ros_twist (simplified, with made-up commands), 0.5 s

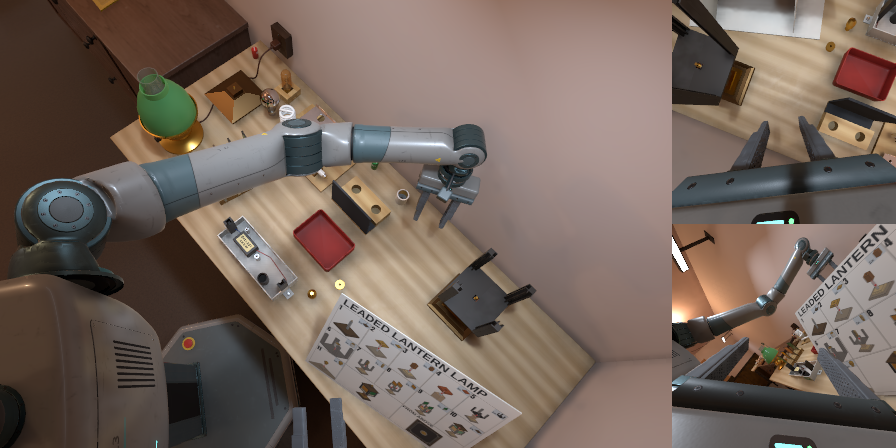R 366 -84 1033, 13 99 4, 51 -3 -86, 128. L 725 281 949, -12 -20 -97, -86 51 0, 54. Base. Camera 382 -32 1927, 10 33 -94, 98 -22 3

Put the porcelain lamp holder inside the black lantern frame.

right_twist: {linear: {x: 0.000, y: 0.000, z: 0.000}, angular: {x: 0.00, y: 0.00, z: 0.00}}
right_gripper: {position: 0.128}
left_twist: {linear: {x: -0.005, y: 0.158, z: -0.111}, angular: {x: 0.20, y: -0.19, z: -0.63}}
left_gripper: {position: 0.054}
cmd_vel: {linear: {x: 0.000, y: 0.000}, angular: {z: 0.000}}
